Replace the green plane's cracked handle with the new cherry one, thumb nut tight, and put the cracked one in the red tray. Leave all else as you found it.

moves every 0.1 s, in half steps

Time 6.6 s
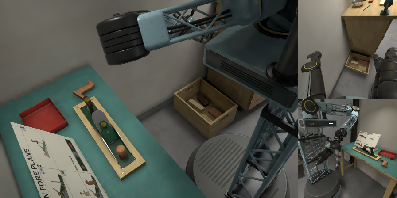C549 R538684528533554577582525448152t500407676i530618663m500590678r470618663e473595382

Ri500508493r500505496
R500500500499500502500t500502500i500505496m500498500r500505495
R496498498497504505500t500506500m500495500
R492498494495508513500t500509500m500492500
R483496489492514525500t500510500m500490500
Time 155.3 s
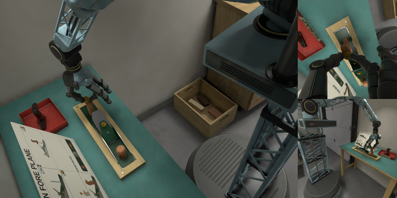C549 R414698424501600500600499509017t500479675i530595676m500519677r470595676e482546383

R503498499500526500500
R503498499500518500500
R502498501500514500500
R502498501500512500500e501506489
R503498504500512500500
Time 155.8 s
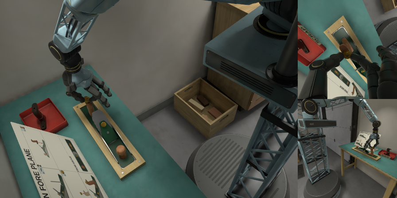C549 R414698424501600500600499495016t500479675i530594676m500518677r470594676e482547380

R503498504499510502500
hold
hold
R502498505502500501500
hold
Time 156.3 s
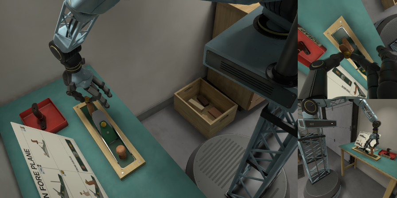C549 R414698424501600500600499491016t500479675i530594676m500518677r470594676e482548380

hold
R502500501500500500500
hold
hold
hold
R502500501500500500500
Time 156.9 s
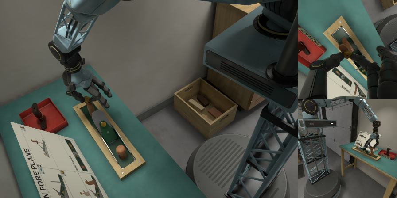C549 R414698424501600500600499491016t500479675i530594676m500517677r470594676e482548379

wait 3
Rt500528486m500459476
Rt500513495m500480492
Rt500499500m500499500
Rm500501500
hold
R500500500t500500499
Rt500499500m500501500
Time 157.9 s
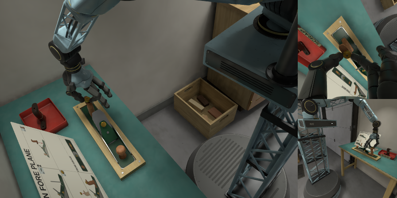C549 R414698424501600500600499491021t500475675i530594676m500520677r470594676e482548379

hold
hold
R501498503501484503500
R500498504501466503500t500499500m500501500
R500498504500444500500
R499498502501426498500
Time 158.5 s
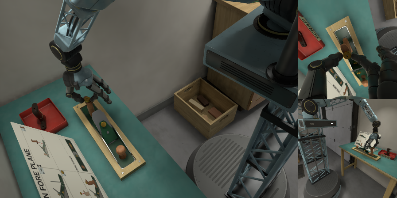C549 R414698424500600500598500520024t500474675i530594676m500522677r470594676e482546382

R499498502501418498500
R500498500500420500500t500501499
R499498502500436500500m500499499
R499498502500454500500t500501500e498492517
R500500500500476500500
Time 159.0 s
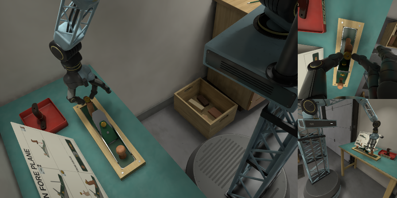C549 R414698424500600500574500568024t500475674i530594676m500522677r470594676e482541390

R500500500500490500500
Rm500498499
hold
hold
R500498500m500498500
R501498503t500500501i500531480m500502501r500530480
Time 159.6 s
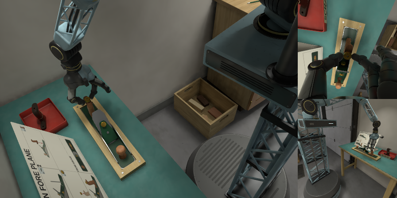C549 R414698424500600500571500571024t500475675i530594676m500522677r470594676e481541391

R501498503500502500500t500503501m500503501
hold
R500498500500504500500t500504501
Rt500503499i500502499m500494499r500502498
R501500503500504500500t500515494i500495504m500475491r500498502
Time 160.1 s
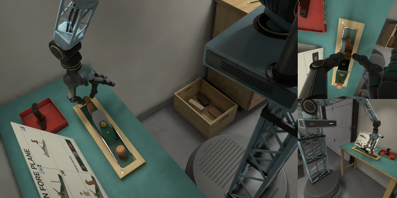C549 R414698425500600500572500569024t500477676i530625657m500524678r470624657e482541390

R501500503500504500500t500528486i500493506m500457478r500496504
R502500501500504500500t500537478i500493506m500448465r500493505
R500498500500504500500i500492506m500449466r500492506
R502498501500514500500t500538479i500492506m500448466r500492506
R502498501499526502500i500492506r500492505
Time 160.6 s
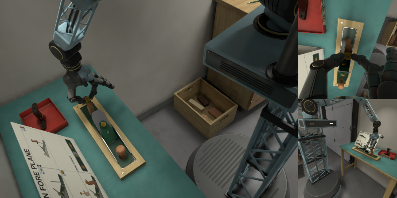C549 R414698425501600500576499565017t500480675i530614665m500520676r470615664e481542389

R502498501499532502500i500492505r500492505
R502498501500534500500t500537480i500492505r500492505
R502498501500534500500i500492505r500494504
R502498501500532500500i500492505r500494504
R502498501499526502500i500493504r500494504
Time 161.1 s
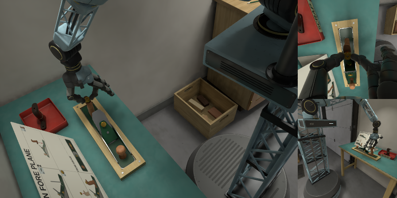C549 R414698425500600501590499544017t500480675i530604672m500520676r470606670e482544386

R502498501500496500500i500496502r500493504
R502498501500488500500r500493504
Ri500499500r500493503
hold
Ri500498501m500448465
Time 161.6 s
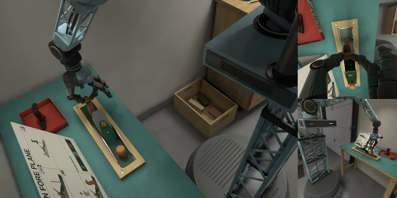C549 R414698425501600501590499543016t500480675i530598675m500520676r470595676e482544386

Rt500530485i500498501m500456475
Rt500512495i500499500m500481493r500501500
Rt500499500i500501500m500499500
Rm500501500
hold
Rt500500499
Rm500500499
R500494500
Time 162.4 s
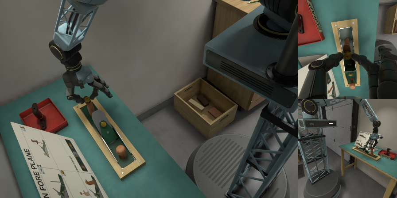C549 R414698425500600501590499543022t500476675i530598675m500522677r470595676e482543386

R500488500t500500499m500501500
R503474499t500494500i500506496m500505500r500507496
R509462500501500503500t500490501i500513492m500511501r500517491
R523450498500500509500t500486501i500515491m500513501r500520488
R539444498501500516500t500486501i500516489m500514501r500519488
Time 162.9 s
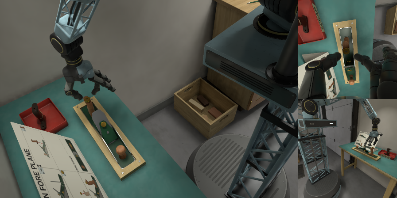C549 R417689424496600501590503543042t500467675i530611668m500533677r470612667e485536386

R554448496502500523500i500514490m500509501r500514490e553410502
R562456493502500528500i500511491r500510492e557412502
R562466493502500526500e553422516
R546476499502500519500t500498500i500504497r500502498e536440530
R529486501502500510500r500504496e520460535
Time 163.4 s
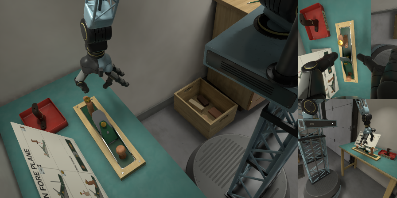C549 R429680424476597502588521543057t500459676i530625657m500539678r470621660e498515390

R518492500501500507500e511472535
R515492497499500506500e510474537
R519490498499500506500i500502498e511476539
R521490499499500506500e513478531
R519492498501500507500e513482518
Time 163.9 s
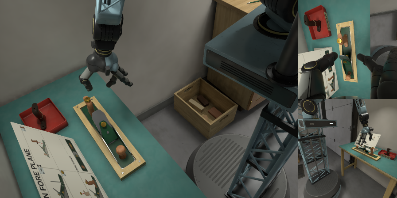C549 R433678423470595502586526543057t500459676i530623659m500539678r470622660e501508400

R519492498501500507500e512486506
R521494498501500507500e511492483
R523494498499500506500e512500459
R521492498501500507500e512504441
R527486496501500512500e520506425
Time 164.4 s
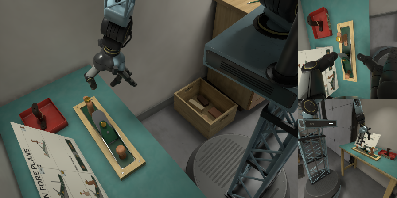C549 R438676423463593502584532543057t500459676i530623659m500539678r470622660e504507394

R536482496501500516500e526506419
R543480495502500519500e529506422
R538482497503500517500e524508431
R530486499502500514500e520514434
R517492497e514514451
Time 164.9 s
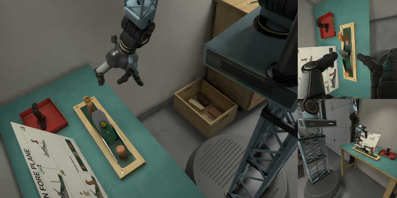C549 R446671422451587503579543544058t500459676i530623659m500540678r470622660e510508376

R510496498e507508474
Re502502492
hold
hold
hold
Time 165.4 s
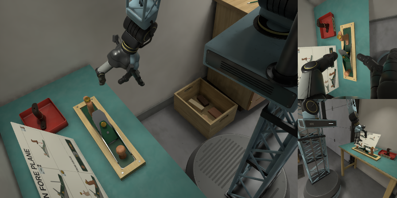C549 R447671422450587503579543544058t500459676i530623659m500540678r470622660e511509373

hold
hold
hold
hold
hold
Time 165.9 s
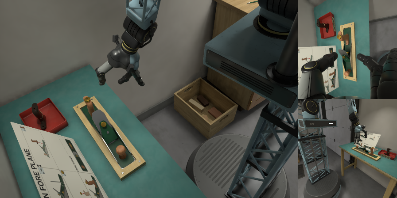C549 R447671422450587503579543544058t500459676i530623659m500540678r470622660e511509373

hold
hold
hold
hold
hold
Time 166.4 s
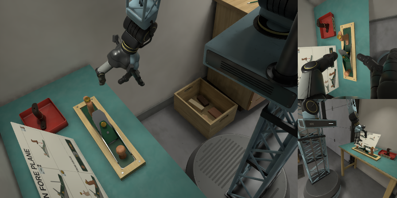C549 R447671422450587503579543544058t500459676i530623659m500540678r470622660e511509373

done
